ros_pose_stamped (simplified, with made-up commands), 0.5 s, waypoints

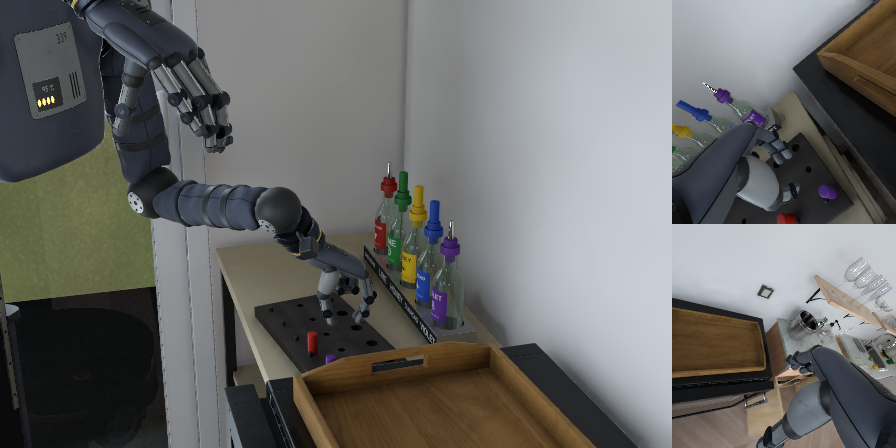R 456 -256 566, 0 0 -100, 100 0 0, 96, tips 15 -12 123, 21 106 124, 4 106 125, -13 107 122, -28 104 102. L 463 240 120, 0 1 -100, -78 -63 -1, 30, tips 15 -24 125, 23 -69 125, 6 -70 126, -10 -41 66, -21 -39 60. Base. Camera 939 -1048 819, -33 87 -36, 93 36 0
right_pose: {position: {x: 0.4560, y: -0.2557, z: 0.5656}, orientation: {x: -0.707, y: -0.707, z: 0.000, w: 0.000}}
right_gripper: {position: 0.0960}
right_thumb: {thumb_x: 0.0149, thumb_y: -0.0120, thumb_z: 0.1231}
right_index: {index_x: 0.0211, index_y: 0.1056, index_z: 0.1242}
right_middle: {middle_x: 0.0040, middle_y: 0.1063, middle_z: 0.1253}
right_ring: {ring_x: -0.0125, ring_y: 0.1067, ring_z: 0.1216}
right_little: {little_x: -0.0282, little_y: 0.1043, little_z: 0.1022}
left_pose: {position: {x: 0.4628, y: 0.2404, z: 0.1202}, orientation: {x: -0.903, y: 0.429, z: 0.000, w: 0.003}}
left_gripper: {position: 0.0300}
left_thumb: {thumb_x: 0.0151, thumb_y: -0.0243, thumb_z: 0.1247}
left_index: {index_x: 0.0233, index_y: -0.0689, index_z: 0.1253}
left_middle: {middle_x: 0.0064, middle_y: -0.0697, middle_z: 0.1256}
left_ring: {ring_x: -0.0102, ring_y: -0.0406, ring_z: 0.0664}
left_little: {little_x: -0.0214, little_y: -0.0393, little_z: 0.0595}
base: {forward: 0.0000, left: 0.0000, turn_left: 0.000}

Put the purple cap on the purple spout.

right_pose: {position: {x: 0.4561, y: -0.2552, z: 0.5654}, orientation: {x: -0.707, y: -0.707, z: 0.000, w: 0.000}}
left_pose: {position: {x: 0.4516, y: 0.2057, z: 0.0852}, orientation: {x: -0.907, y: 0.422, z: 0.002, w: 0.000}}
left_gripper: {position: 0.0302}
left_thumb: {thumb_x: 0.0153, thumb_y: -0.0245, thumb_z: 0.1247}
left_middle: {middle_x: 0.0064, middle_y: -0.0697, middle_z: 0.1255}
left_little: {little_x: -0.0212, little_y: -0.0395, little_z: 0.0596}
